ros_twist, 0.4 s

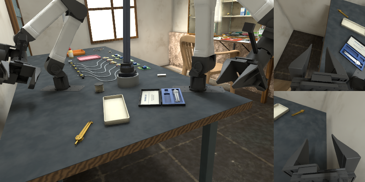R 286 -288 122, 75 48 -46, 66 -61 44, 75. L 289 349 112, 53 -60 -60, -76 -65 -2, 46. Camera 815 213 298, -91 -20 -37, -18 98 -7

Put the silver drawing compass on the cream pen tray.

right_twist: {linear: {x: 0.000, y: 0.000, z: 0.000}, angular: {x: 0.00, y: 0.00, z: 0.00}}
right_gripper: {position: 0.075}
left_twist: {linear: {x: -0.035, y: -0.044, z: -0.010}, angular: {x: 0.31, y: -0.12, z: -0.63}}
left_gripper: {position: 0.026}
